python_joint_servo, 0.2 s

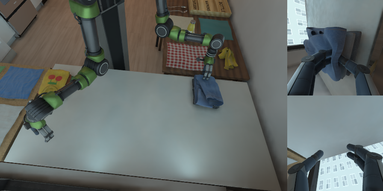R joints 80 0 106 -34 -80 -90, 121 -698 83, 17 -37 -91, 95 31 5, 59, tips 0 -39 146, 12 38 147, -12 37 146. L joints 15 9 91 11 -97 -72, 572 226 69, 41 -66 -63, -33 54 -78, 5, tips 0 10 143, 12 -12 146, -12 -12 145. Torso joints 647. Base. Camera 609 -499 838, -29 38 -88, 76 65 3
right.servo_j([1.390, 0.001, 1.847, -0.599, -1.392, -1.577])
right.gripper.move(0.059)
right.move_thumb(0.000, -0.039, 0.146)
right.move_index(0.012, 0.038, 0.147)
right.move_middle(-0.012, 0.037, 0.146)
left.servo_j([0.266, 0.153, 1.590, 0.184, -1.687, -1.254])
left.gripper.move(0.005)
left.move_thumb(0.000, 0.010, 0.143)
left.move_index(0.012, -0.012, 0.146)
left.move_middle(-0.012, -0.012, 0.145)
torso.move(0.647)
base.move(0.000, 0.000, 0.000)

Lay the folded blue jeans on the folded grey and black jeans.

right.gripper.move(0.060)
right.move_index(0.012, 0.038, 0.146)
right.move_middle(-0.012, 0.038, 0.146)
left.servo_j([0.262, 0.155, 1.600, 0.182, -1.699, -1.248])
left.gripper.move(0.000)
left.move_thumb(0.000, 0.005, 0.141)
left.move_index(0.012, -0.007, 0.144)
left.move_middle(-0.012, -0.006, 0.143)
